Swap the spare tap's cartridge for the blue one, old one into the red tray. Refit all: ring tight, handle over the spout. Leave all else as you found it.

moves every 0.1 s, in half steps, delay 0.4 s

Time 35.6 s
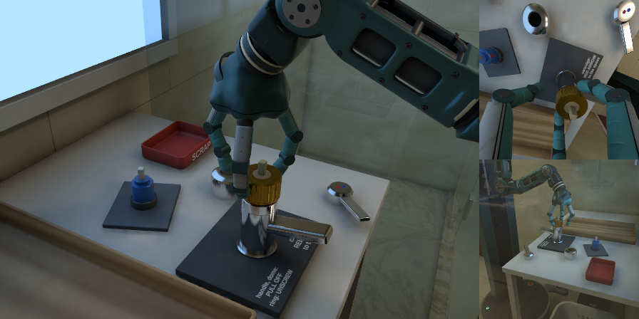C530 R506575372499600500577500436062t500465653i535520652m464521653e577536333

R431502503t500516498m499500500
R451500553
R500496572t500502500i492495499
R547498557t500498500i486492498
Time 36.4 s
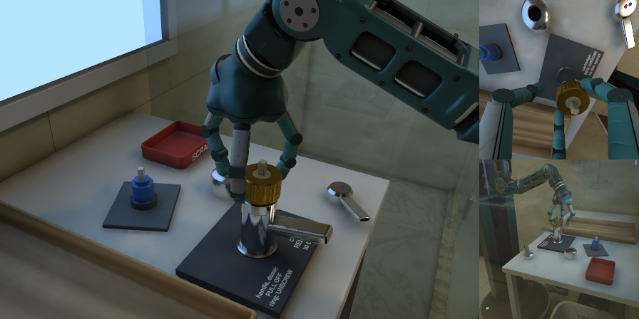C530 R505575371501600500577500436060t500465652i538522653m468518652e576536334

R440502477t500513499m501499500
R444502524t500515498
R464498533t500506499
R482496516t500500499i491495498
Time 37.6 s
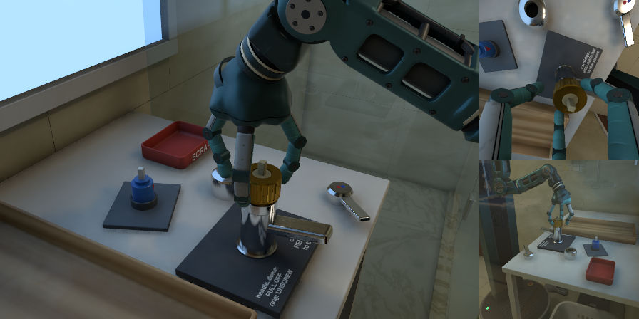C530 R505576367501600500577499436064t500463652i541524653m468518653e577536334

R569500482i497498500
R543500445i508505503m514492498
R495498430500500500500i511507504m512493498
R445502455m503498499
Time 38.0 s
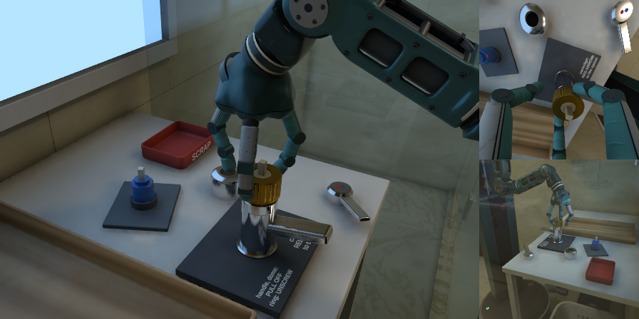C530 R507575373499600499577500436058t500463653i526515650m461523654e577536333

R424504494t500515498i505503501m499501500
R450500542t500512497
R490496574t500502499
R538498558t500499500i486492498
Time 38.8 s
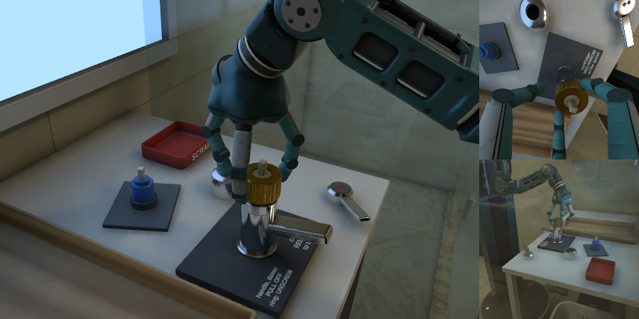C530 R505575370501600500576499435060t500466652i538522653m468518652e576536334

R430504466t500512498i501501500m502499500
R435502520t500516498
R464498565t500506499
R513496571t500501500i489494498
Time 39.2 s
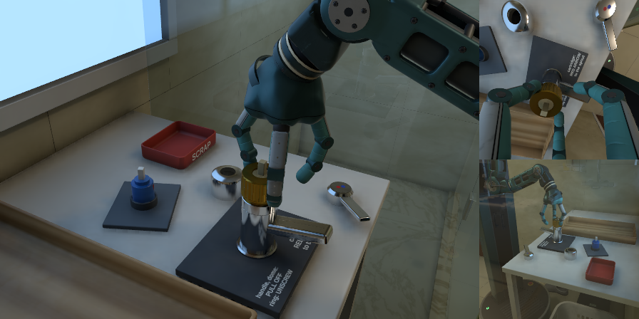C530 R515575367499600501576501435065t500452654i531518652m466519652e587535330

R560498543t500498500i486492498
R572500489i494497499m501499500
R556502446t500498500i499500500m512493498
R501500433m513493498
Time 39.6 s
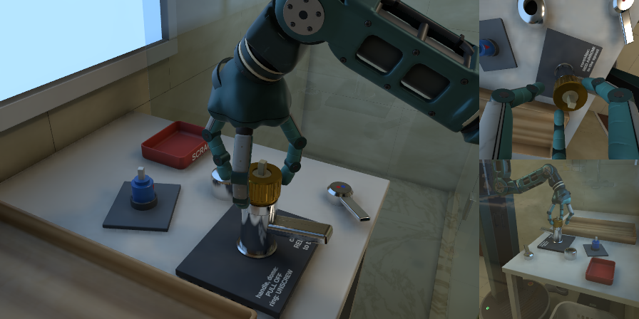C530 R504575368501600500576499435064t500465652i543525654m468518652e576536334

R447502445m504498499
R429504489t500515498
R440500539t500512499m499501501
R486496568t500503500
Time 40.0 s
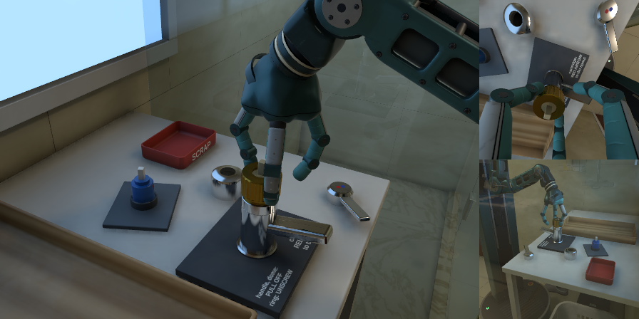C530 R515575368500600501576500435062t500458653i530518652m465520653e586535329

R535498565t500499501i487492499
R567500520i489494499
R572502468t500498500i497498500
R529500436i501500500m514492498
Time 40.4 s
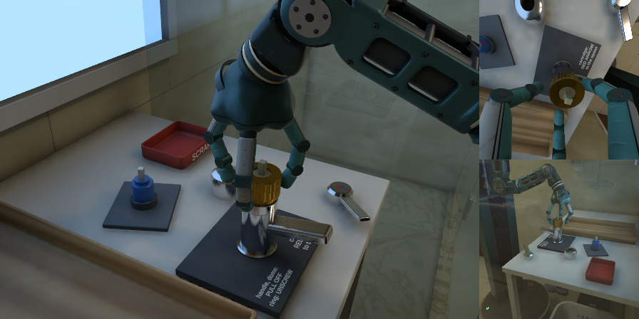C530 R505575366502600500576499435065t500464652i544525653m469518652e577536334

R475500433
R435504464t500509498m502499499
R428506511t500514498m499500500
R463500556t500507499
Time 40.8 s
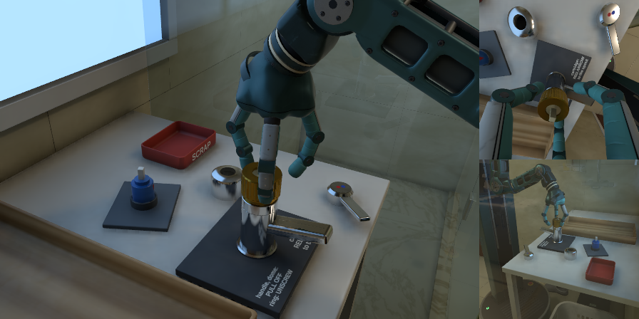C530 R514575370500600499576500435060t500463653i530518652m463522654e584535329

R506496577t500501500i489494499
R552498546i485492498
R575500497t500498501i494497499
R556502450i499500500m511493499
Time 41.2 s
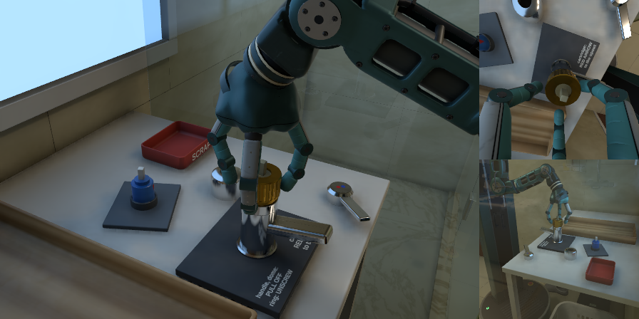C530 R506576364501600500576499435065t500462652i542524653m469518652e579536334

R509500428m513492498
R456500446m505497499
R427504482t500513498m501500500
R442502534t500513497
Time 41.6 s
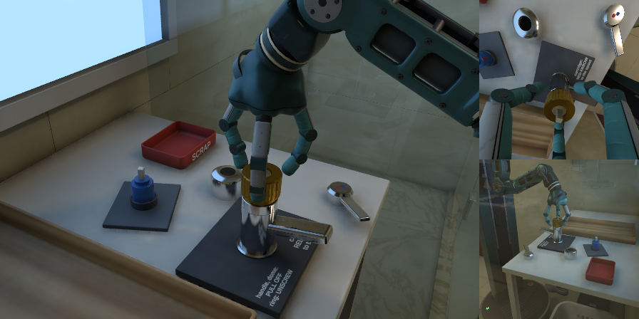C530 R513575372500600499576499435064t500464652i531518652m458524654e582536330

R476498570t500504499m498501500
R527498564t500499500i487493498
R563500531i489494498
R543502490i497498500
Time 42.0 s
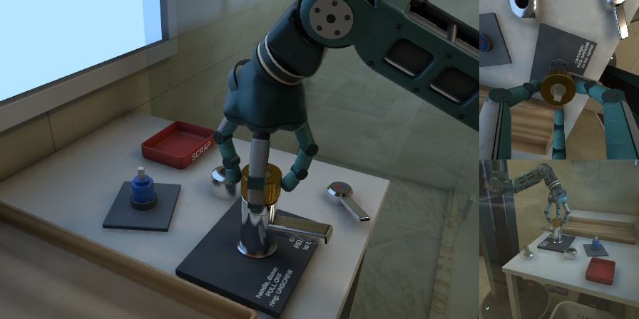C530 R507575363501600500576499435061t500461653i536521653m469518652e581536333

R502502464i501500500m514492498
R485502470m514492498
R489502489m506497499
Rm500500501
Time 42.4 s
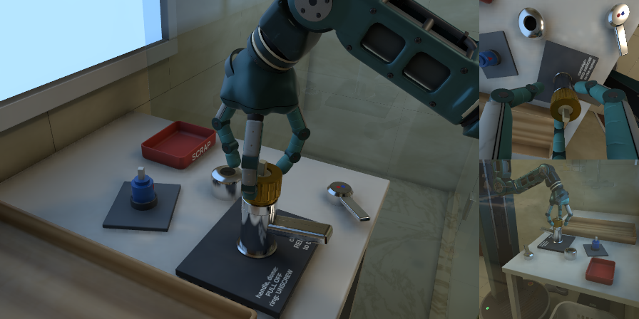C530 R510575373500600499576499435066t500463652i532518652m455526653e579536332

R498500499
Rm499500501
Rt500501500m499500500
R500500500500502500500
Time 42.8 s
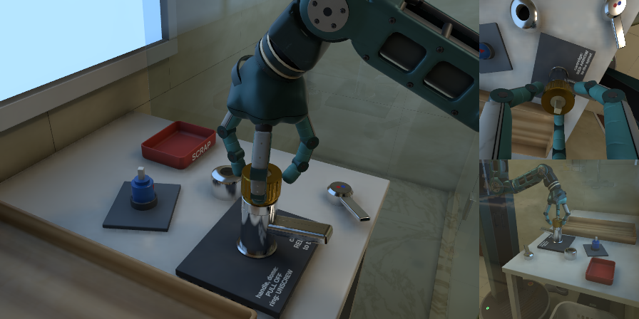C530 R510575368500600500576500436056t500463652i532519652m470517651e581536332

R499500502500504500500
R499500502500512500500
R500500500500548500500
R501500498500586500500
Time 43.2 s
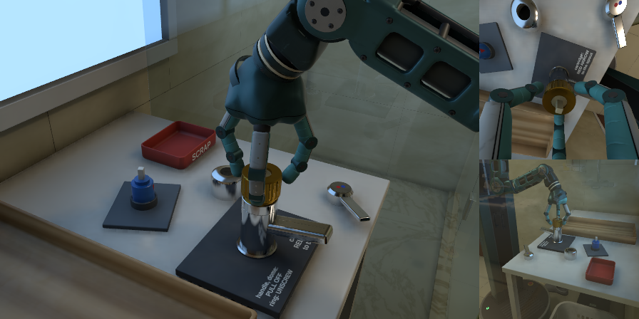C530 R510575368500600500576500436057t500463652i532519652m469518653e581536332

R498500499500604500500
R497500501500608500500
R497500501501610498500
R498500499501602498500
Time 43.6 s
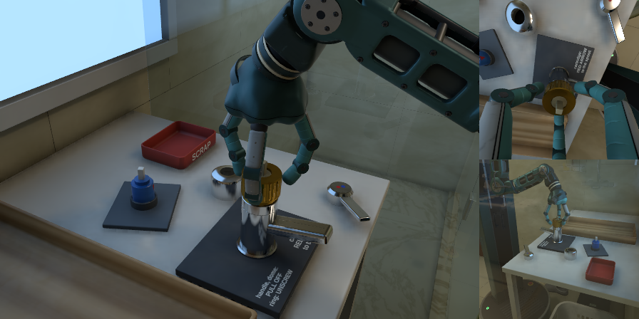C530 R510575368500600500565499424057t500464652i532519652m468518652e580536333

R498500499500564500500
R500500500500524500500
hold
hold
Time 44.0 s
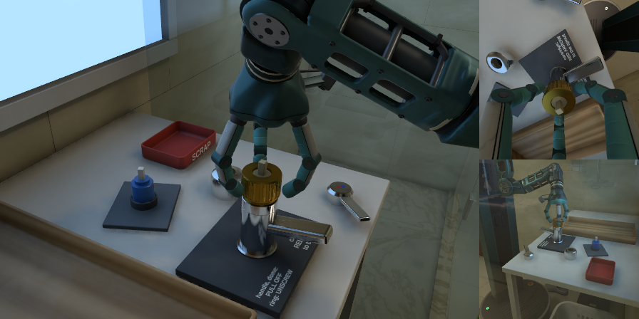C530 R510575368500600500492500400057t500464652i532519652m468518652e570536336

Rt500502500i498499500m502499500
Rt500504500i496498500m504498500
R498500499500498500500t500504500
Rt500504500i496498500m504498500
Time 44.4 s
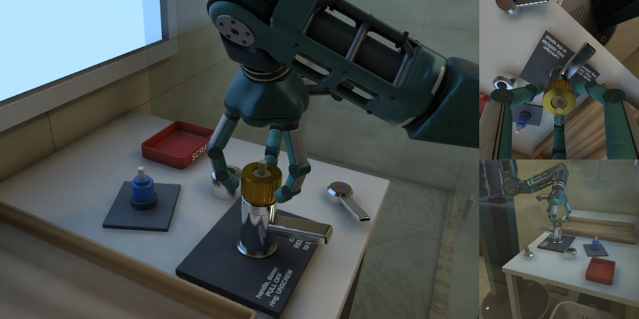C530 R509575368500600500464500407057t500464652i532519652m468518652e565536337

R500500500500498500500t500499500i496498500m504498500
R502500501500490500500t500501500i499500500m501500500
R500500500500454500500t500518494i479488491m522487490
R500500500500420500500t500535483i460477474m540477473
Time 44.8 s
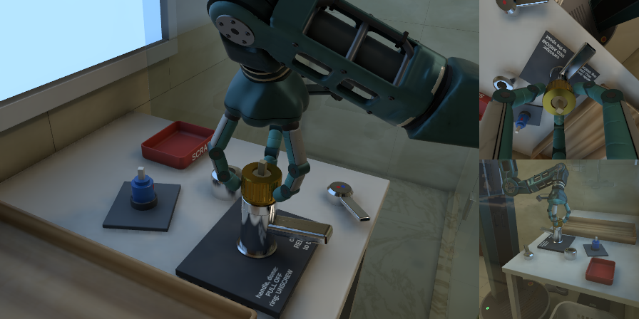C530 R509575368500600500464500407051t500467652i530517652m471517652e565536337

R503496499500426500500t500544472i450471456m550471455
R502492501500452500500m548472456
R500494500500478500500i452472457m548472457
Rm547473458
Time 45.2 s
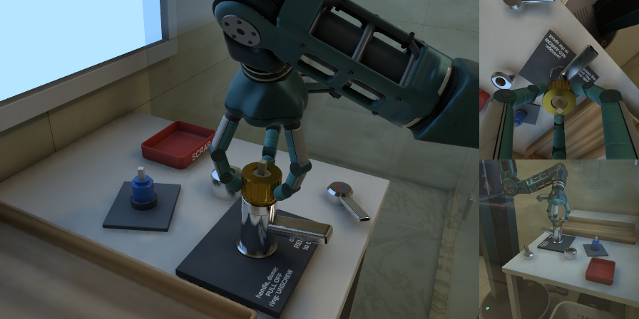C530 R509575368500600500478500402047t500468652i528516652m473516652e567536337

hold
hold
R502478501500504500500
R502458501500506500500
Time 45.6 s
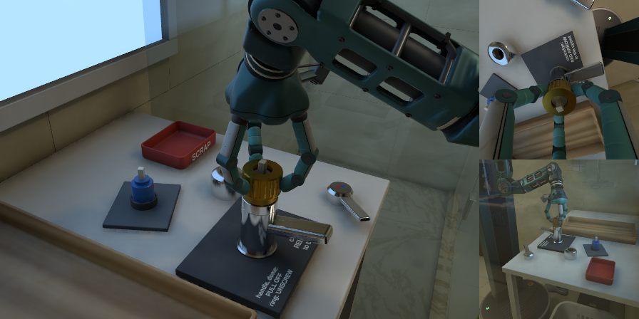C530 R509575368501600500517500402044t500470651i527516652m475515651e573536335

R502440505500510500500
R506436511500512500500
R517452531500514500500
R530478552500514500500
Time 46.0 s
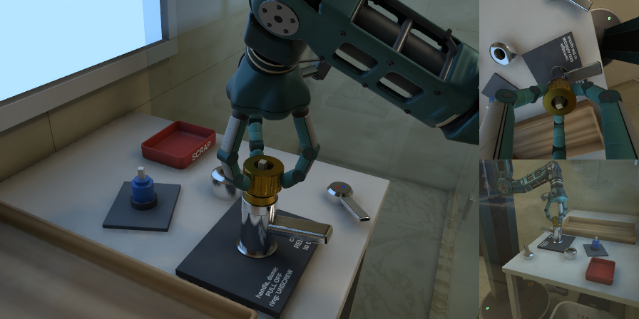C530 R510572368500600500516500401044t500470651i527516652m474515651e573536335

R543504573500514500500
R551526585500516500500
R552544587501518498500
R548558581501518498500
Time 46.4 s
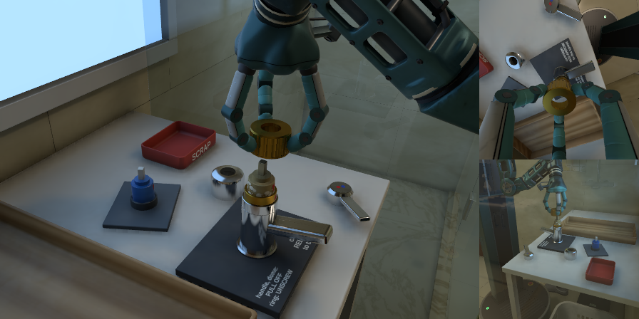C530 R512561372500600500507500400044t500470651i527516652m474515651e568536337

R538576569502520501500
R531590555502520501500
R522602535503520499500
R514604519503520499500
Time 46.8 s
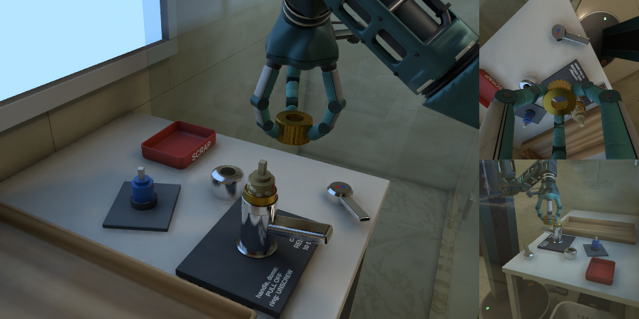C530 R522567390500600499495499400044t500470651i527516652m474515651e570536337

R506594507502516501500
R499576502502512501500
R498552499
R501532498
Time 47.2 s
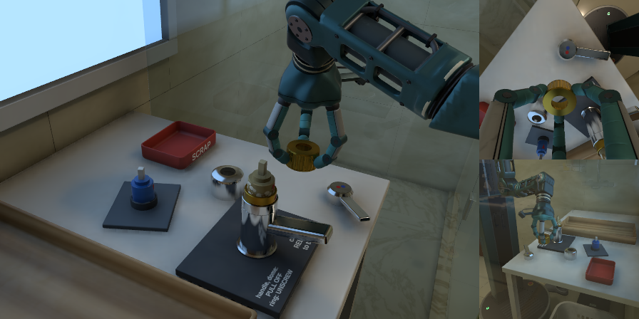C530 R528584400500600499482499402044t500470651i527516652m474515651e571536337

R501514498500502500500
hold
R500500500500500500500
hold
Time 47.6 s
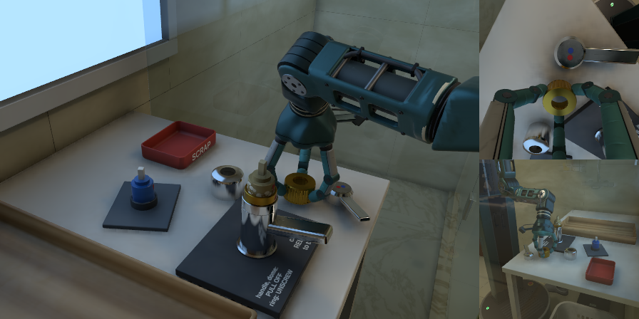C530 R529601401500600500473500404044t500470651i527516652m474515651e570536338

Rt500533482i460476471m539478472
Rt500512496i484490494m516491494
Rt500499500i500500501m500500501
Rt500499500i501500500m499500500
Rt500499500i501501500m499501500
Rt500499499i501501499m499501499
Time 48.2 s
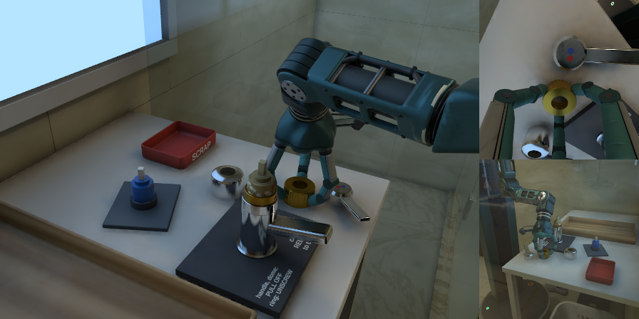C530 R529603401500600500472500404044t500469651i527516652m474515651e570536338

Rt500495500i504503500m495503500
Rt500493500i506503500m493504500
Rt500494501
Rt500497501
hold
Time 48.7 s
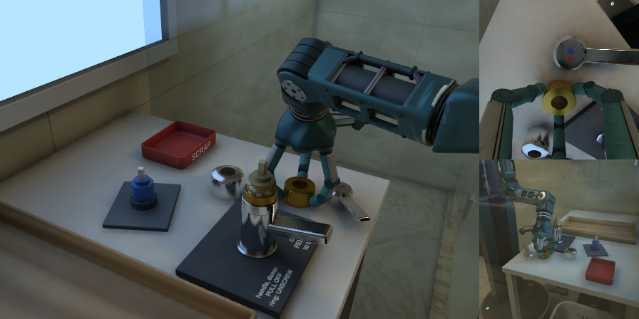C530 R529603401500600500472500404051t500466651i530517652m472516652e570536338

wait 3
R500496500
R500478500500498500500
R500458500500494500500
R499430497500490500500
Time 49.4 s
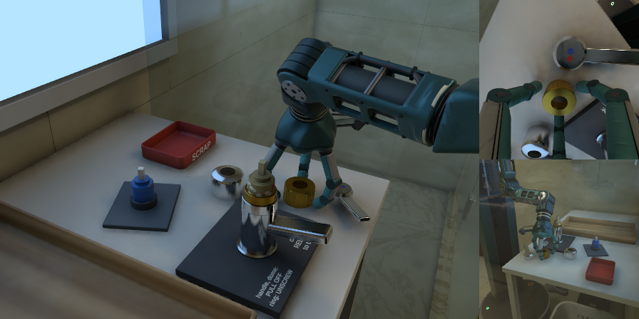C530 R529603401500600500472500404064t500459652i535520652m465520652e570536338

R498408495500488500500
R489398485500486500500
R482398471500484500500
R472406453498482499500
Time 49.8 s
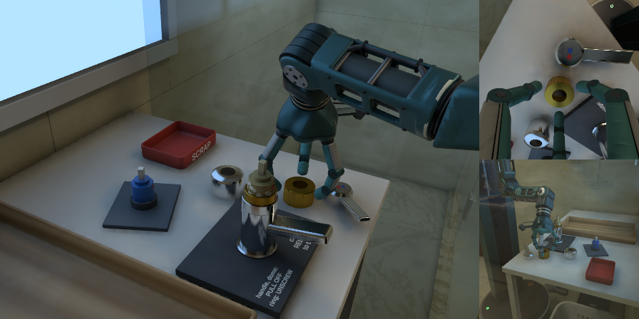C530 R529596401500600500475500403064t500459652i535520652m465520652e571536337

R462420436498482499500
R454436424498484499500
R451448416498486499500
R450466413498486499500
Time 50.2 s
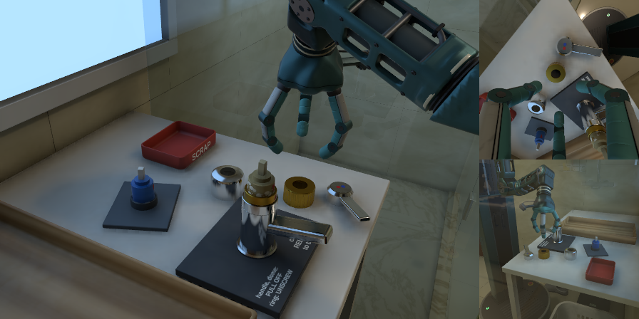C530 R526575396500600501486501401064t500459652i535520652m465520652e571536337

R450484418498486499500
R461500438498490499500
R475508461497492501500
R488508482499496502500
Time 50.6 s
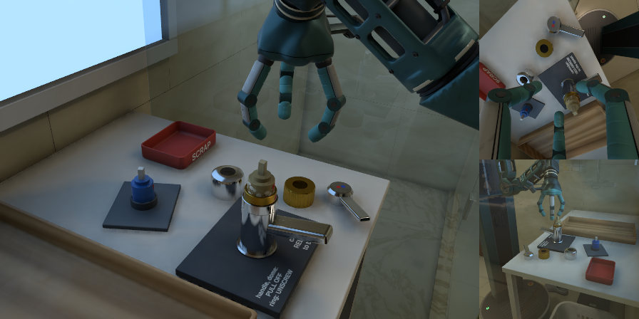C530 R517561380500600501498501400064t500460652i535520652m465520652e569536338

hold
hold
R500500500
hold
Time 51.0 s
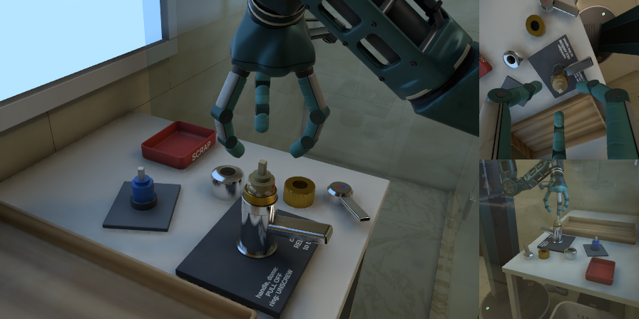C530 R510561368500600500505500400064t500460652i535520652m465520652e566536337

hold
R500516500t500505500i496498500m504498500
R502532501
R503548499t500505500
R500554500t500504500i496498500m504498500
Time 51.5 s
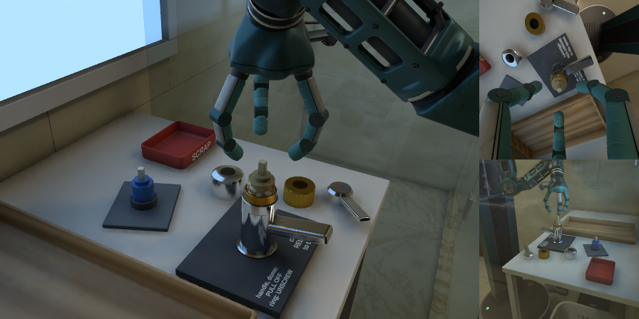C530 R509562368500600500505500400064t500460652i535520652m465520652e566536337

R500548500t500501500i499500500m501500500
R500532500t500511497i486492496m514492496
R501516498500500500500t500501500i499499500m501499500
Rt500508498i491495498m509495498
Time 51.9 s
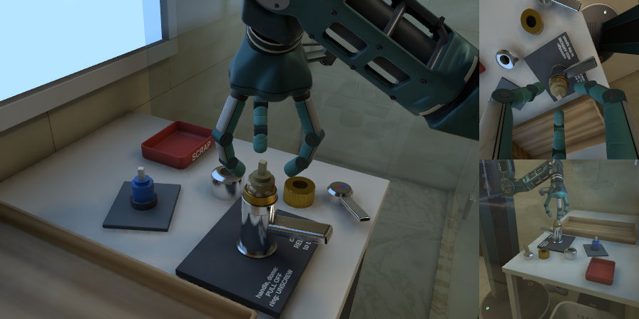C530 R510569368500600500505500400055t500465652i532518652m469518652e569536336

Rt500496501i504503502m495503502
hold
Rt500499502i501501502m499501502
Rt500503501i497498501m503498501
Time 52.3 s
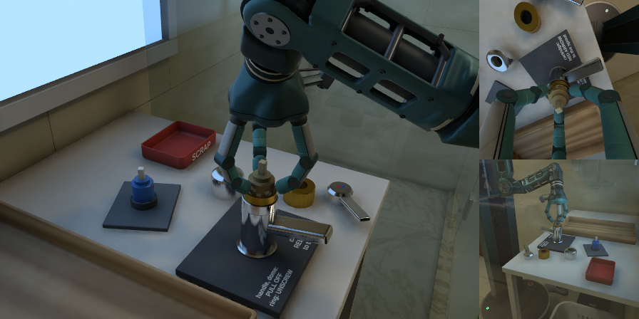C530 R510575367500600500505500400041t500471651i525514651m475514651e572536336

Rm504498500
Rt500506500i495497500m505497500
Rt500505500i495497500m505497500
Rt500505500i495497500
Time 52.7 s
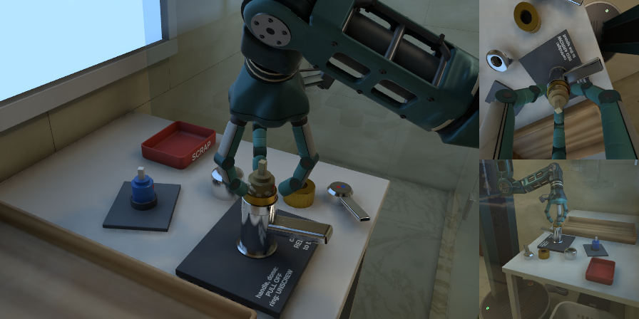C530 R510575367500600500505500400045t500469652i527515653m473515652e572536336

Rt500501500i495497500m505497500
Rt500509496i489494495m511494495
Rt500526486i469482479m531482479
Rt500540473i456474457m545474457
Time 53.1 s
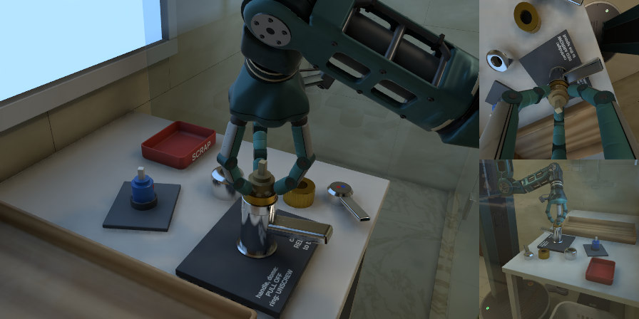C530 R510575368500600500505500400033t500475653i521512653m478512653e572536336

Rt500543468i453473450m547473450
R499490502t500542469m547473451
R500482500i454473452
R500474500t500541470
R499468502500498500500
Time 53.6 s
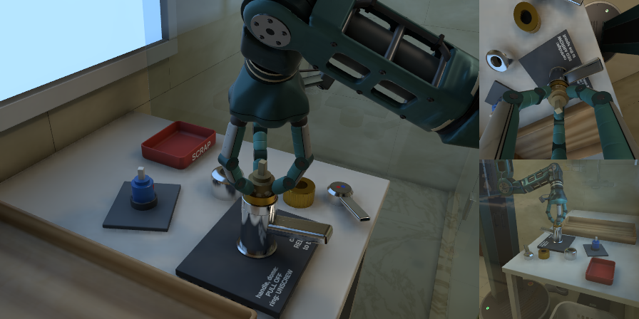C530 R510575367500600500505500400028t500477652i518511652m481511652e572536336

R498450504500496500500
R496442509500494500500
R488456528500492500500
R477484549500490500500
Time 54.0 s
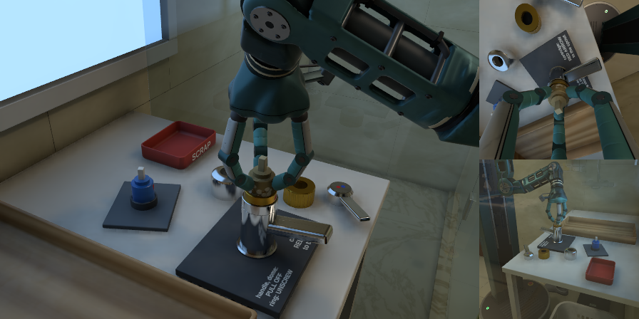C530 R510573368500600500505500400027t500478651i518511652m481511652e572536336

R465500572500490500500
R456508588500490500500
R453514595500490500500
R455518596500490500500
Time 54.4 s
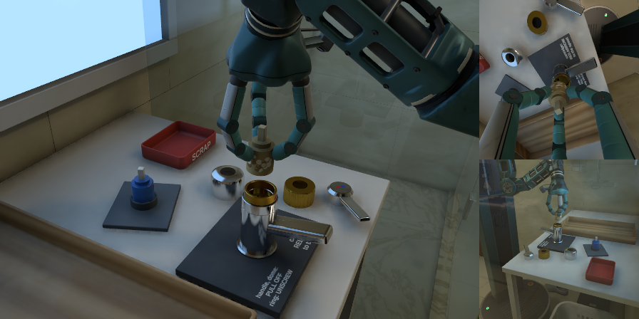C530 R508563370500600500510500400027t500478651i518511652m481511652e566536337

R455520594502490501500
R455522594502490501500
R454522593502490501500
R454522593502490501500
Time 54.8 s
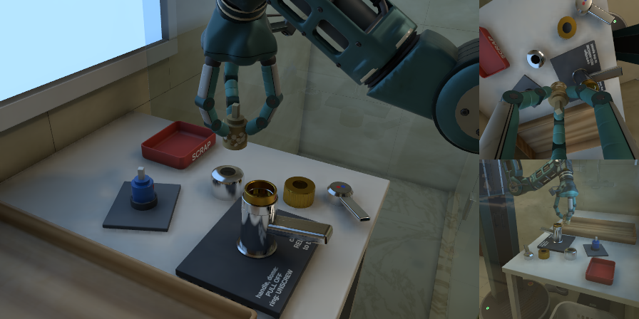C530 R500565388500600499517499401027t500478651i518511652m481511652e556534344

R454524593502490501500
R454526591501490503500
R457534584501490503500
R465542572502490501500
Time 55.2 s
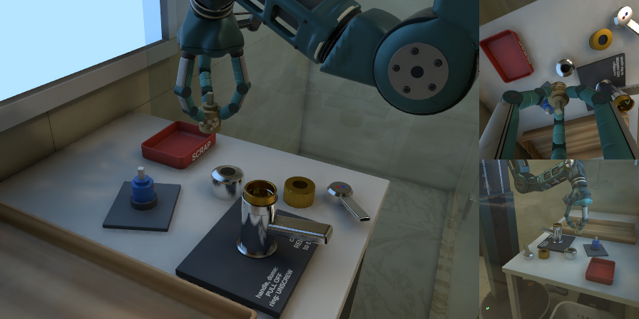C530 R490569408501600499524499403027t500478651i518511652m481511652e545530355

R476542546502492501500
R487536520501494503500
R496522505
R500508500502498501500
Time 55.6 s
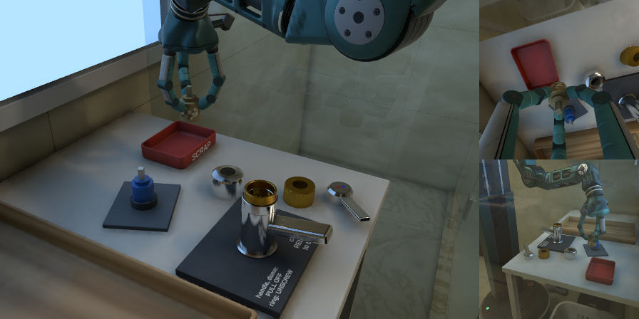C530 R480575428501600499531499405027t500478651i518511652m481511652e535521368

hold
hold
hold
R496518494
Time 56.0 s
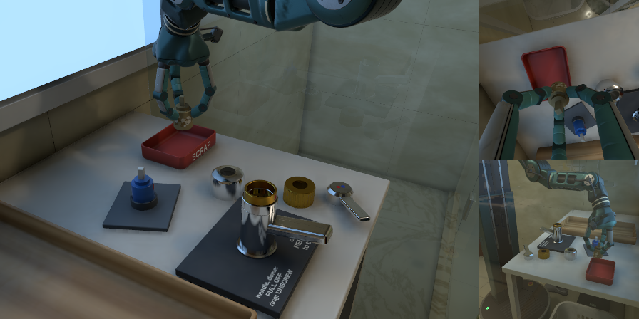C530 R477582434500600499536499407027t500478651i518511652m481511652e531515374

R495536491500502500500
R494548489
R492552488
R495546491500502500500
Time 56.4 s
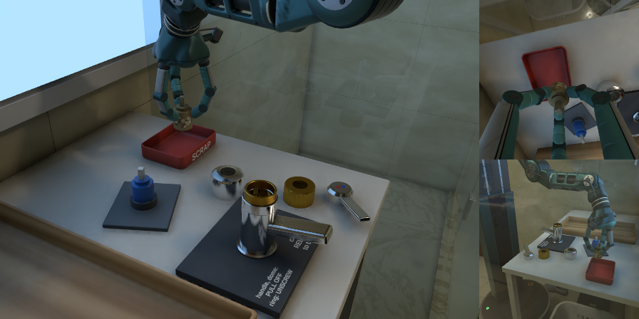C530 R477582434500600500536500407027t500478651i518511652m481511652e531516374

R497530497
R500514500
R500504500
hold
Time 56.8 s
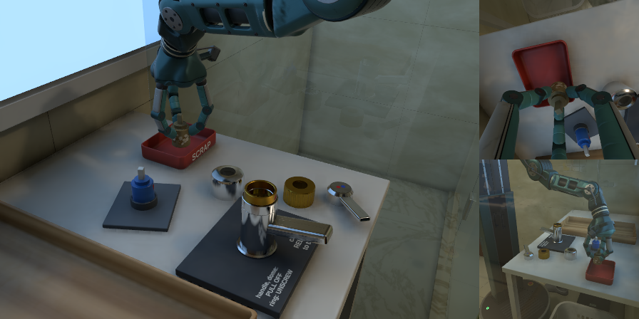C530 R476592432500600500535500406027t500478651i518511652m481511652e529513374

hold
Rt500523489i471484481m529483481
Rt500499500i499500500m501500500
Ri501500500m499500500
